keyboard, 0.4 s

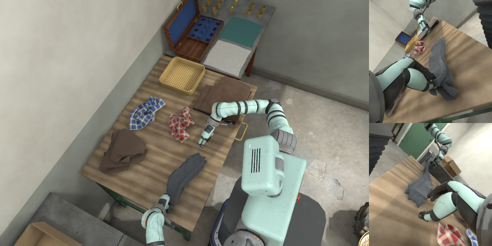R 42 1276 613, -17 97 -20, -64 -26 -73, 39, tips 12 13 105, 17 65 106, 4 65 106. L -146 1266 299, 2 100 9, -21 9 -97, 0, tips 10 -31 105, 18 -41 105, 2 -41 105. Base. Camera 2148, -4 86 50, 100 5 0

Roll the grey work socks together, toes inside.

R> a11 f8 s16 i2 l2
